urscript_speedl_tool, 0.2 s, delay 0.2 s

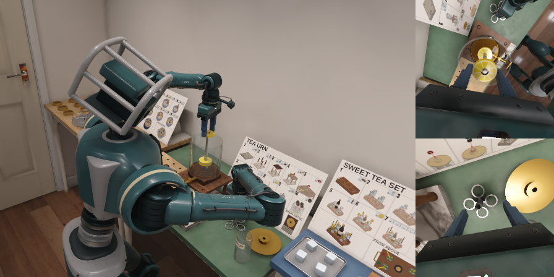R 193 830 985, 10 99 10, 69 1 -73, 80. L 41 538 1122, 1 100 0, -52 1 -85, 53. Base. Camera 907, 3 45 89, 100 -7 0

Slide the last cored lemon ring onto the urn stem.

speedl(in_tool([0.000, 0.000, 0.000, 0.00, 0.00, 0.00]), a=5) # right
rq_move(71) # right
speedl(in_tool([-0.005, 0.002, 0.104, 0.00, 0.00, 0.00]), a=5) # left
rq_move(136) # left
set_base([0.000, 0.000, 0.00])
